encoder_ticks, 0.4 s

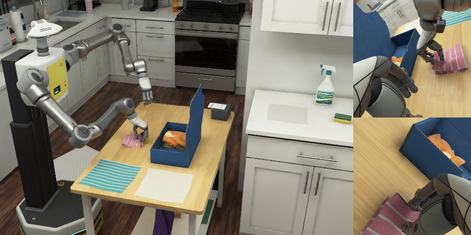R joints 46 19 -60 101 26 -91 68, 596 17 28, -20 -3 -98, 97 10 -20, 11, tips 17 39 134, 25 65 136, 7 67 135, -11 63 132. L joints 85 79 -102 126 75 -27 16, 574 232 172, 0 0 -100, -57 82 0, 40, tips 14 -23 134, 25 -79 135, 7 -79 135, -11 -79 131. Torso joints 741. Base. Camera 1264 -2031 1245, -19 87 -45, 98 21 0
2568,2268,1363,3194,2342,1009,2818,11,17,39,134,25,65,136,7,67,135,-11,63,132,3014,2947,892,3479,2906,1744,2227,40,14,-23,134,25,-79,135,7,-79,135,-11,-79,131,741,0,0,2048

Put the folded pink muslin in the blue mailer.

2549,2278,1331,3208,2230,1056,2845,30,15,27,134,25,74,135,6,74,136,-11,74,132,3014,2947,892,3479,2906,1744,2227,39,14,-23,134,25,-79,135,7,-79,135,-11,-78,131,741,0,0,2048
